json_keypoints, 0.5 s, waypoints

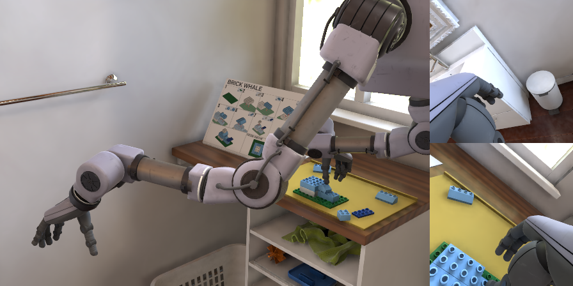R 224 -406 69, 0 1 -100, -40 -92 -1, 39, tips 16 21 124, 23 75 126, 5 75 125, -11 40 66, -27 38 59. L 593 425 154, 0 0 -100, -100 0 0, 96, tips 15 12 123, 26 -105 124, 5 -106 125, -16 -106 122, -40 -102 103. Base. Camera -148 1189 758, 43 -84 -34, -89 -46 1
{"right": {"points": [223.5, -407.0, 188.9, 235.4, -379.2, 69.1, 211.9, -433.0, 68.6], "thumb": [15.8, 21.1, 124.0], "index": [23.0, 74.9, 125.7], "middle": [5.0, 74.7, 125.2], "ring": [-11.3, 40.4, 65.5], "little": [-27.1, 37.9, 59.1]}, "left": {"points": [592.7, 424.8, 273.6, 534.7, 424.8, 153.6, 650.7, 424.8, 153.6], "thumb": [15.0, 12.0, 123.1], "index": [25.9, -105.4, 124.4], "middle": [5.0, -106.2, 125.3], "ring": [-16.1, -106.3, 121.7], "little": [-39.7, -102.0, 103.2]}, "base": [0.0, 0.0, 0.000]}

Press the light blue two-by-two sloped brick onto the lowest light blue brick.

{"right": {"points": [223.2, -400.9, 180.3, 235.0, -373.2, 60.4, 211.2, -427.7, 60.2], "thumb": [15.3, 19.6, 124.7], "index": [23.0, 74.8, 125.8], "middle": [5.0, 75.0, 125.4], "ring": [-11.6, 40.8, 64.8], "little": [-27.4, 37.9, 59.2]}, "left": {"points": [592.7, 424.7, 273.4, 534.7, 424.7, 153.4, 650.7, 424.7, 153.4]}}
